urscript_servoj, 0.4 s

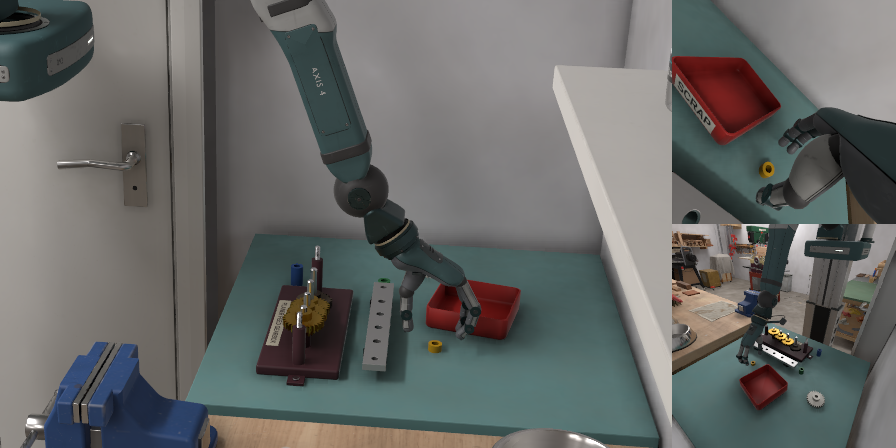R joints 0 82 77 -17 0, 675 11 41, 0 0 -100, 100 0 0, 60, tips 15 9 125, 22 85 126, 4 85 126. Torso joints 936. Camera 639 -1455 775, -7 93 -37, 100 9 3
servoj([0.0059, 1.4363, 1.3465, -0.2905, -0.0044])
rq_move(95)
set_thumb([0.015, 0.009, 0.125])
set_index([0.022, 0.085, 0.126])
set_middle([0.004, 0.085, 0.126])
set_torso([0.936])

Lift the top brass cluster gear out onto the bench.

servoj([0.0294, 1.2105, 1.7133, -0.4268, -0.0001])
rq_move(78)
set_thumb([0.015, 0.006, 0.125])
set_index([0.021, 0.088, 0.126])
set_middle([0.004, 0.088, 0.125])
